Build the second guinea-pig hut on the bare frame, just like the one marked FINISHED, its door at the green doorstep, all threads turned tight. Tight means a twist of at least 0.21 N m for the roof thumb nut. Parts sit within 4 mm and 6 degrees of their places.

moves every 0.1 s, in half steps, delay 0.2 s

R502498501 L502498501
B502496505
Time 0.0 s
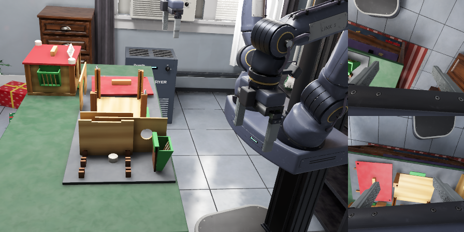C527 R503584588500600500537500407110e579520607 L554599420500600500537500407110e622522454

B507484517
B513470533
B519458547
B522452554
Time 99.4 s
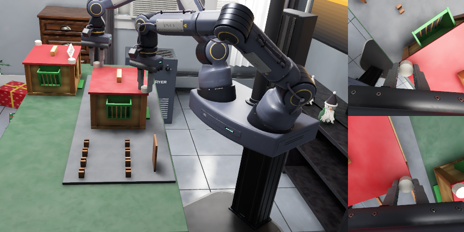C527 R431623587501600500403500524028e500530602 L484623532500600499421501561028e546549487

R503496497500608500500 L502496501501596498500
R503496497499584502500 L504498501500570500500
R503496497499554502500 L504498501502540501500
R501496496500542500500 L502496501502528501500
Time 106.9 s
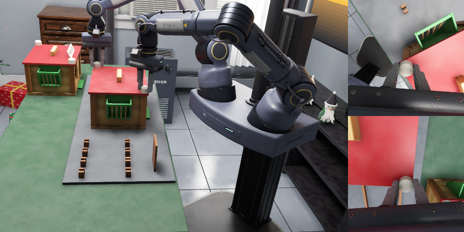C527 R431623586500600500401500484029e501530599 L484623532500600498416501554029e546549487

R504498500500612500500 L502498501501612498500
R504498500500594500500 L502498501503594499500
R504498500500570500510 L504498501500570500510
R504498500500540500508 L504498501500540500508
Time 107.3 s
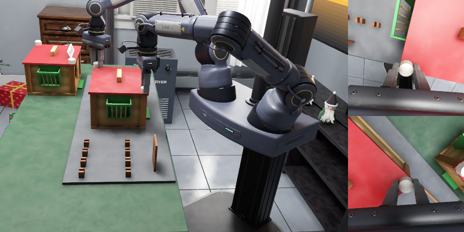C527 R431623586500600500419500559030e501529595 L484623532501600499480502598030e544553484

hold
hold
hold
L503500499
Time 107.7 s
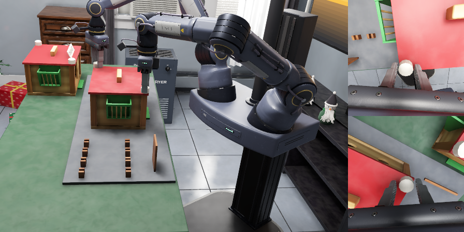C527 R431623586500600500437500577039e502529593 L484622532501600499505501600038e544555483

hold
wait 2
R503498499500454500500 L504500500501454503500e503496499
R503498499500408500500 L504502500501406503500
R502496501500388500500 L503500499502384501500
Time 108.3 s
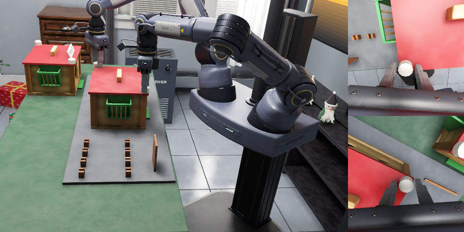C527 R431623586500600500436500577038e502529593 L484623532501600499504501600038e543555483

R502496501500392500500 L503498499500390500500
R503498499500426500500 L503498499500428500500
R504498500500460500462 L503498499500464500462
hold
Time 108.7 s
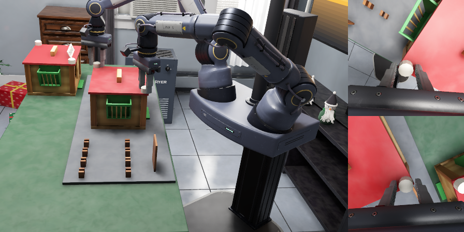C527 R431623586500600500401501515038e501530597 L485623532500600500436500577038e545551485

hold
R503498499500500500500
hold
hold
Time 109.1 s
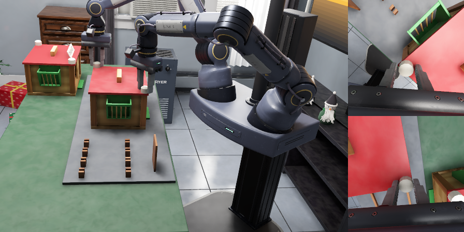C527 R431623586500600500400500497029e501530598 L485623532501600500424501565031e546550486

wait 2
R503498499500546500500 L504498501499546502500
R503498499500590500500 L504498501500590500500e491522484
R503498499500594500500 L503498499500594500500
R504498500500572500500 L501498498502572501500
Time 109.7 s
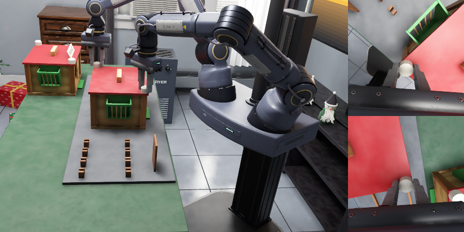C527 R431623586501600500400501509030e501530597 L485623532500600500432500574029e546550485

R504498501500542500500 L502500501502542501500
R506498502
hold
hold
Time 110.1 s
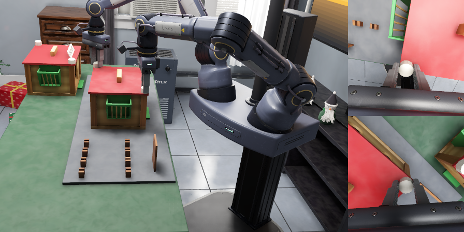C527 R431623586500600499419501558029e501529594 L484623532500600500479500598029e544554482

R504498500502508501500 L504498500500510500500
R504498500502514501500 L504498500500516500500
R504498500500512500500
hold
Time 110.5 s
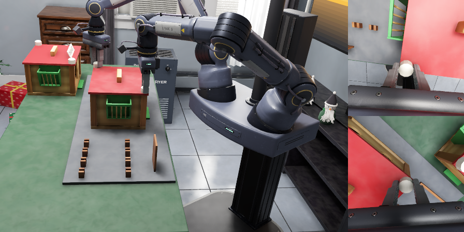C527 R431623586500600500421500561029e501529594 L484623532500600500482500598029e544554482

hold
R504498500500536500500 L502498501500502500510
R504498500500568500500 L502498501499502502509
R503498499500568500500
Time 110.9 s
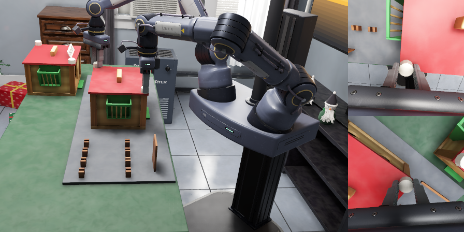C527 R431623586500600500424500565029e501529594 L485623532500600500487500599029e544554482

R503498499500550500500
R503498499500528500500
hold
hold
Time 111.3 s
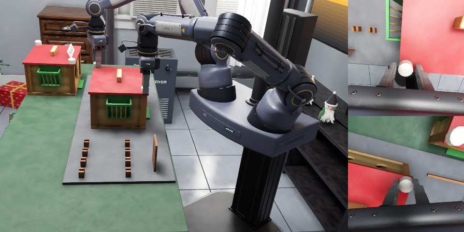C527 R431623586500600500458500591029e502529591 L484623532500600500487500599039e544554482

hold
hold
R504498500500502500510
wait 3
R503498499
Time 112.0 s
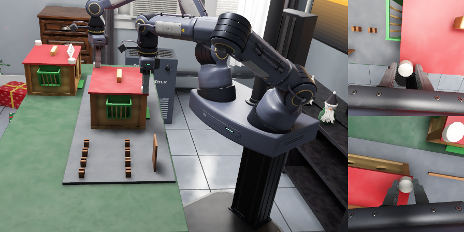C527 R431623586500600500462500592028e502529590 L484623532500600500487500599038e544554482

hold
hold
hold
R502474501 L504476500
R506450500500500500540 L507452498500500500540
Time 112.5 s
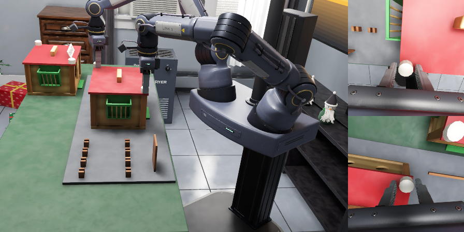C527 R431623586500600500463500593038e502529590 L484623532500600500487500599038e544554482

R521428502500500500540 L520430497500500500540
R538418502500500500540 L536418495500500500540
R561422502500500500540 L559420490500500500540e545462478
R576434503500500500538 L575434488501500498534
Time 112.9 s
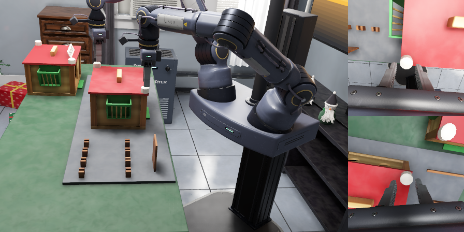C527 R433614586500600500463500593038e506526592 L486614532500600500487500599038e547550483

R565454503 L564456488
R544470502 L543470493
R532478501 L532478495
R532478501e528494517 L533478493
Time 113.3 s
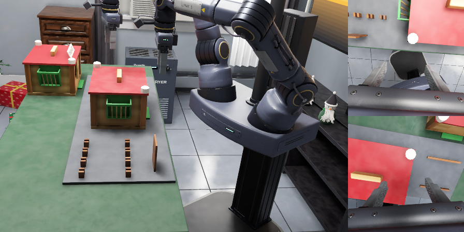C527 R446600587500600500463500593080e520521603 L499600530500600500487500599078e557542478

R534476500e531492508 L534478494
R532478499e527492502 L529480496
R527482502e524494498 L526482495
R521486502e520496497 L523486496
